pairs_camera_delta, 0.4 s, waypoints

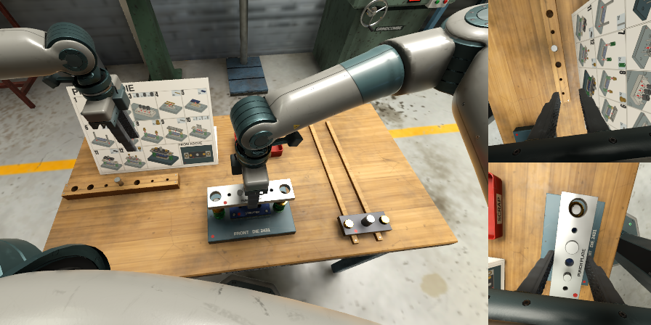R 17 79 585, 0 56 83, 12 82 -55, 58. L -312 -60 618, 0 56 83, -12 -82 56, 36. Base. Head 12 56. Camera 689, 0 -56 -83

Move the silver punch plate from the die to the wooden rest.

R: position x=+47 y=-30 z=-29 rotation rx=+0.3 ry=+0.5 rz=+0.5 grip=-10 | L: position x=+0 y=+0 z=-1 rotation rx=+0.1 ry=+0.0 rz=+0.0 | base forward=+0 left=+0 turn_left=+0.0
